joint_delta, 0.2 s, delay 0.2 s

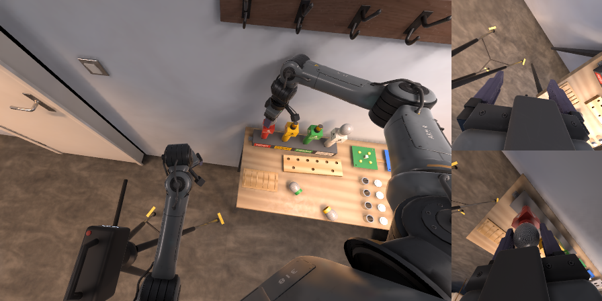R joints 52 58 -69 78 -75 -16 87, 471 -433 221, 0 0 -100, 31 -95 0, 54. L joints 15 -4 -39 90 12 -100 27, 462 -11 241, 12 0 -99, 0 -100 0, 94. Torso joints 710. Base. Camera 207 -29 967, 31 -19 -93, -53 -85 0

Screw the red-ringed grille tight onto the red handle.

R535505443505519523004500 B500500500
